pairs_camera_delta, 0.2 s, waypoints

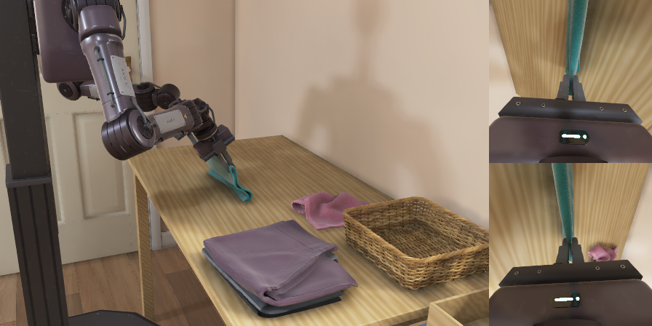R -45 12 1531, 46 74 49, 78 -60 18, 6. L -150 -59 1734, 46 74 49, -78 60 -18, 6. Base. Camera 623, 1 -95 -33

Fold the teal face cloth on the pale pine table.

R: position x=-14 y=+14 z=-2 rotation rx=-0.4 ry=-0.3 rz=+1.4 grip=-1 | L: position x=-15 y=+15 z=-3 rotation rx=+0.1 ry=+0.0 rz=-0.1 grip=-1 | base forward=+0 left=+0 turn_left=+0.0
